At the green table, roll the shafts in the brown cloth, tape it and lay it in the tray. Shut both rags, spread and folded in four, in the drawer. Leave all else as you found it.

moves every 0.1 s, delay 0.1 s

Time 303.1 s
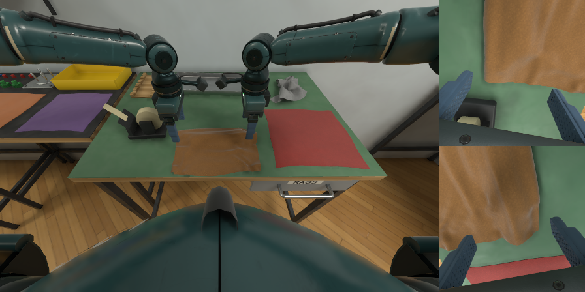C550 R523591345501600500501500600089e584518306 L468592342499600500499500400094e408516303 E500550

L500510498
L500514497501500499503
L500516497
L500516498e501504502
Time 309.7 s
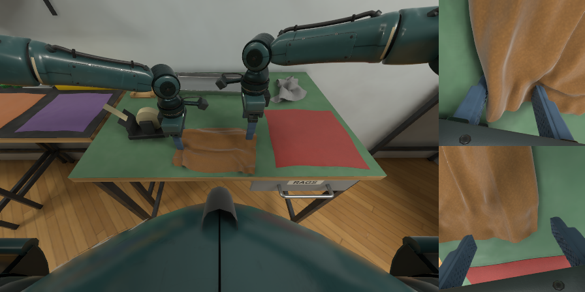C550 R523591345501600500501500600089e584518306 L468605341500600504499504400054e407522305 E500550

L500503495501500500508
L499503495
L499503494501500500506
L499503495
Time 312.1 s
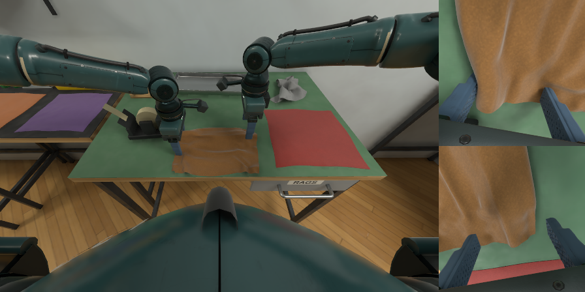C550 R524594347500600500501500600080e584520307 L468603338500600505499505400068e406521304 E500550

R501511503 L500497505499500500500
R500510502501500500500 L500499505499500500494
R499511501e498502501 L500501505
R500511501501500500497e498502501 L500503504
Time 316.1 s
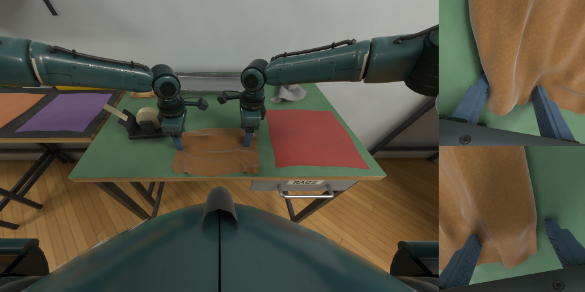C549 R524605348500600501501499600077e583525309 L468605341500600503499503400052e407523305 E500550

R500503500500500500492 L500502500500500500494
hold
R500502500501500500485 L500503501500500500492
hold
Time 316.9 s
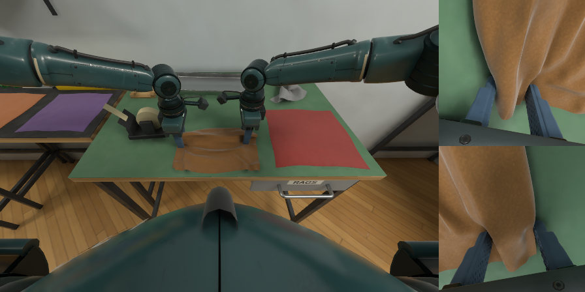C549 R524605348500600501501499600047e583525309 L468605341500600502499502400030e408523305 E500550

R500502500501500500491 L499502502500500500494
L499502502
R501503501500500500490 L500502502501500500494
R501503501 L500503502
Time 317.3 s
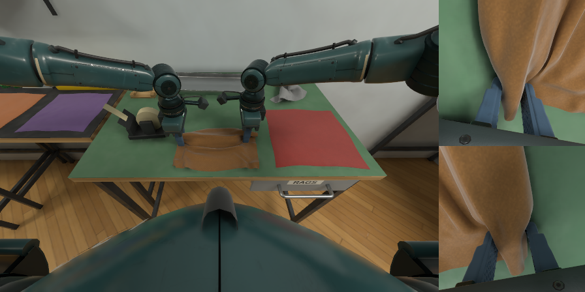C549 R524605348499600501501499600029e583525309 L468605342500600502499502400019e408523305 E500550

R501503500500500500490 L500503502500500500491
L499503502500500500491
R501502501501500499490 L499502502500500500495
R501503501501500499491 L499502503
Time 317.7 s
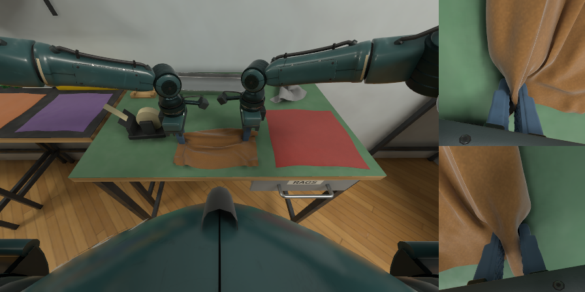C549 R524605348499600501501499600014e583525309 L468605342500600502499502400007e408524306 E500550

R501503500500500500495
R501503500500500500495 L499503502
R501502500 L499503502
L499503502501500500490
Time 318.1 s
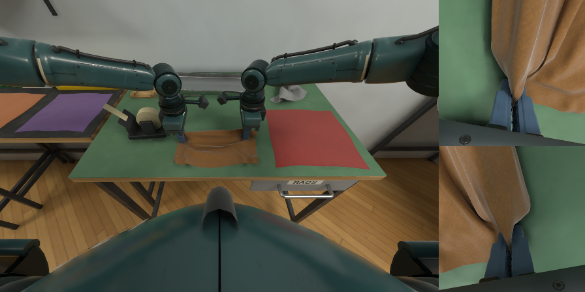C549 R524605347499600501501499600003e583525309 L469605343500600502499502400004e408524306 E500550

R501503500
L498502501
hold
hold
R501502500
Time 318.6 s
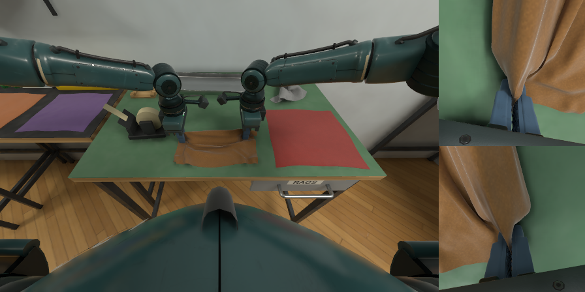C549 R524605347499600502501498600003e583525309 L469605343501600503499503400004e408524306 E500550

R501501500 L499501501
R500499501 L499499502
R500497501 L499496502500500501500
R499495501 L500494502
R499494501 L501494501
R499494501 L501494501
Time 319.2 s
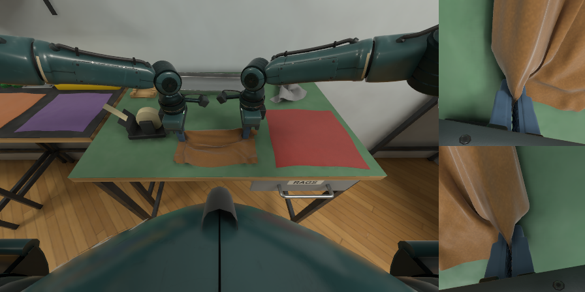C550 R523603348500600501501499600003e583524308 L469604343500600503499503400004e408523306 E500550

R499494501 L501493501
R499494501 L501493501
R499494501 L501493501
R499494500 L501493501
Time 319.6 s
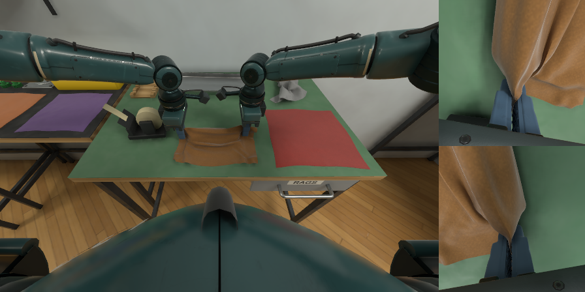C550 R523601348500600501501499600003e583523308 L469601344499600503499503400004e409522305 E500550

R499494500 L501494501
R499495500 L501495501
R499496501
L500497500
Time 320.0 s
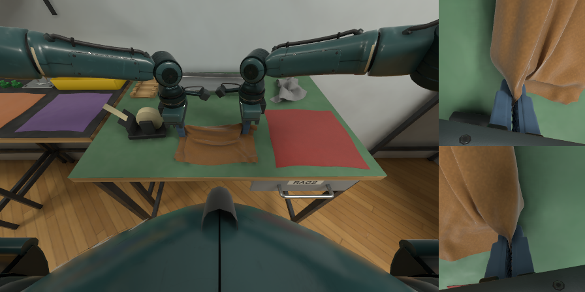C550 R523599348500600501501499600003e583522308 L470599344499600503499503400004e409521305 E500550

L500498500
hold
hold
hold
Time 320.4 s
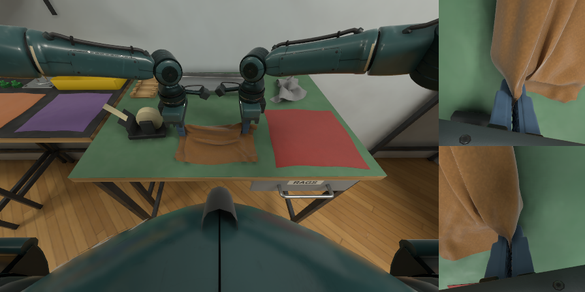C550 R522598348500600501501499600003e583522308 L470599344499600503499503400004e409521305 E500550

R500498500 L500498500
R500496501 L500496501
R500494503 L500493503
R500492504 L500491504
R500489505 L500489505
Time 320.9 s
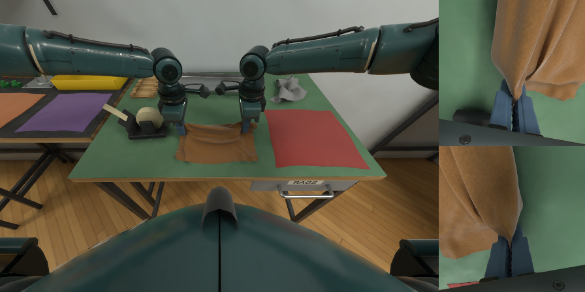C550 R522597349500600501501499600003e582522308 L470597345499600503499503400004e409521305 E500550

R500486506 L500487506
R500485507 L500486507
R500485507 L500485507500500499500
R500486508e496493499 L500485507e504493500
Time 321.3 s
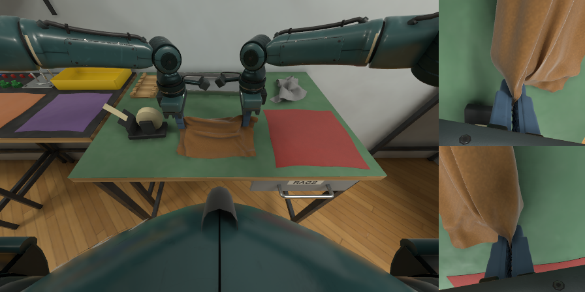C550 R522591352500600501501499600003e581520308 L470592348500600503499503400004e410519305 E500550

R500486508e496493499 L500485508
R500485508e495494500 L500486508
R500486508 L500486508
R500486508 L500485509
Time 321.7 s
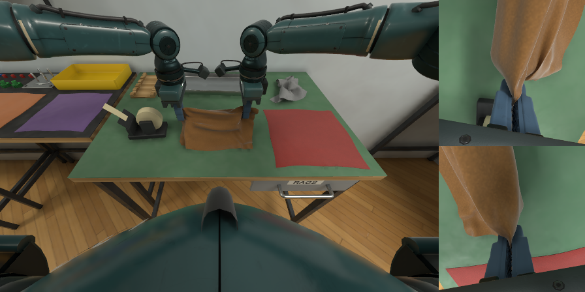C550 R522586356500600501501499600003e579518308 L469587352500600503499503400004e411517305 E500550

R500486509 L500485508
R500485509 L500486508
R500486509 L500486509
R500486508 L500486508
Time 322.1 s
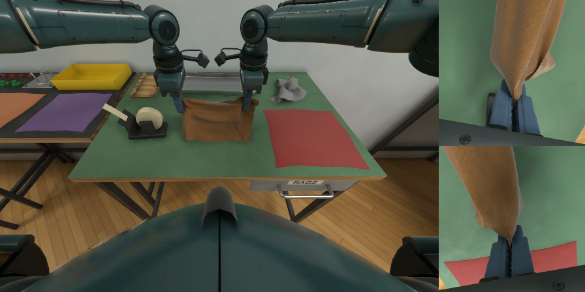C550 R523580359500600501501499600003e577517308 L470581356500600503499503400004e414515305 E500550

R500487508 L500487508
R500488507 L500489507
R500491505 L500491505
R500494503 L500493503
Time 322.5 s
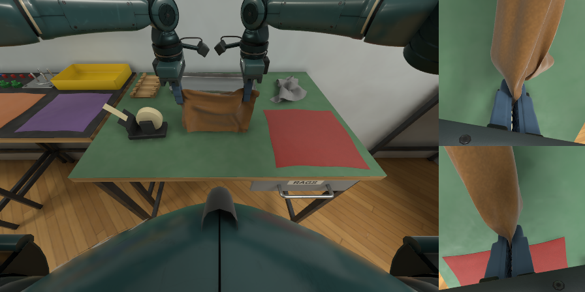C550 R523575363500600501501499600003e575516309 L470576359500600503499503400004e415514306 E500550

R500496502 L500495502
R500497501
hold
hold
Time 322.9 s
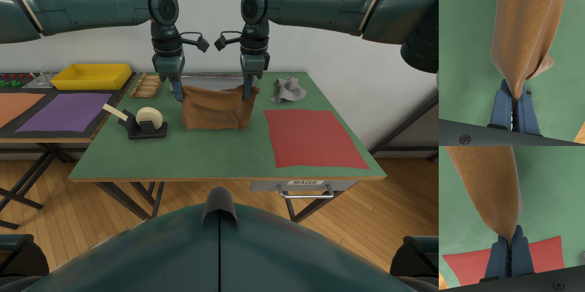C550 R523574364500600502501498600003e574516309 L470575360500600503499503400004e416514306 E500550

hold
hold
hold
hold
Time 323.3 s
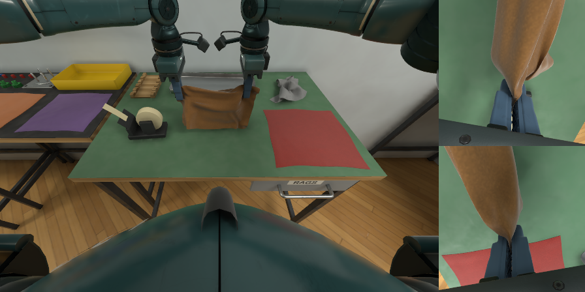C550 R523574364500600502501498600003e574516309 L470575360500600503499503400004e416514306 E500550

hold
hold
hold
hold
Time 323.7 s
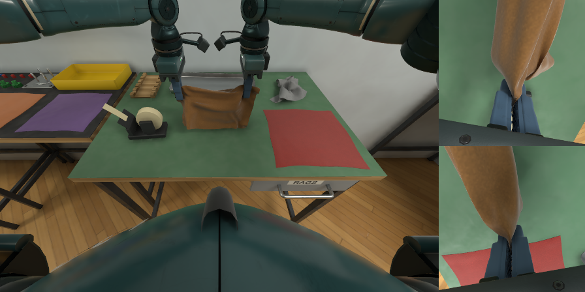C550 R523574364500600502501498600003e574516309 L470575360500600503499503400004e416514306 E500550

hold
R501499499 L500499499
R501500497501500500500 L500500497501500500500
R500501494503500500500 L500501494502500500500
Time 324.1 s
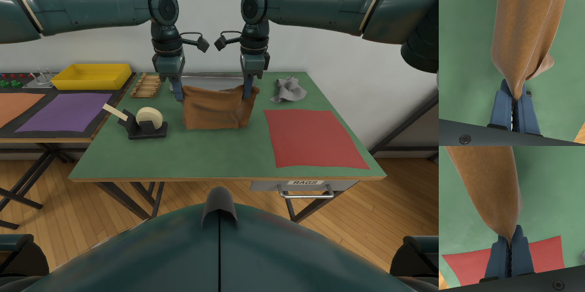C550 R523574363500600502501498600003e575516308 L470575360500600503499503400004e416514306 E500550

R500502492504500500500 L499501491503500500500e493495495
R500502490504501500500e510493494 L499502490504500500500e491494494
R500503489505500500500e511492494 L500503489504500500500e490496494
R500504489505500501500e511494494 L500505489504500500500e490498495
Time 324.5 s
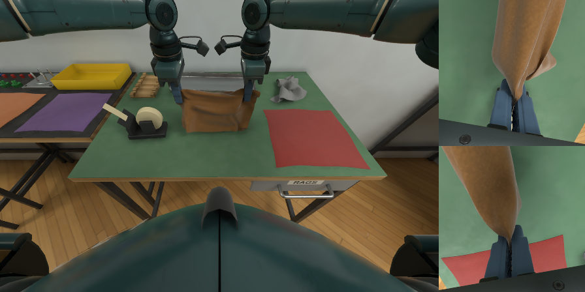C550 R523575360500600507502493600003e579513306 L470576356500600508499508400004e412512304 E500550

R501505489504500501500 L500505489504500500500e491497494
R500505489504500500500 L500505489504500499500
R500505489504500500500 L499505489504500499500
R500506489504500500500 L499506490504500500500
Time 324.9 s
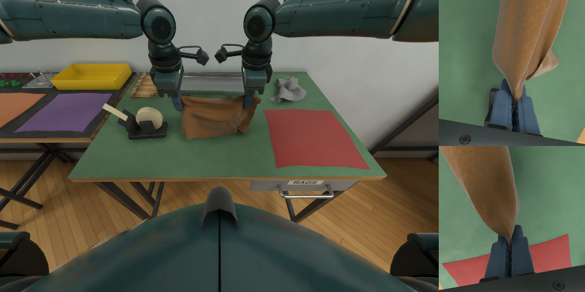C550 R522578355500599514501486599003e583512304 L469579351500599514499514401004e408512301 E500550

R501506490504500500500 L500506490504500500500
R500506490503500500500 L500507489504500500500
R500506489503500500500 L500507490504500500500
R500507490503500500500 L500507490
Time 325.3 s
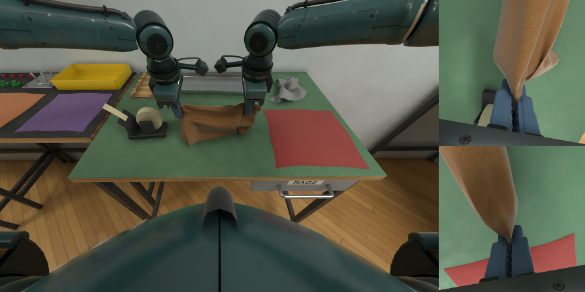C550 R522581351500598519501481598003e586512303 L469582347500598519499519402004e405512300 E500550

R500508491502500501500 L500508491502500500500
R500509491502500500500 L500509491503500499500
R500509491502500500500 L500508491
R500508491503500500500 L499508491502500500500
